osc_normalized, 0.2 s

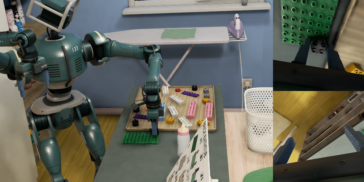R 433 -250 325, 1 0 -100, -35 94 -1, 110. L 561 223 28, 0 1 -100, -77 63 0, 35. Base. Camera 1961 -648 945, -80 45 -40, 52 85 -7

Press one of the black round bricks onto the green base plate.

[0.000, 0.000, 0.000, 0.000, 0.000, 0.000, -1.00, 0.000, 0.000, 0.000, 0.000, 0.000, 0.000, 0.26, 0.000, 0.000, 0.000]
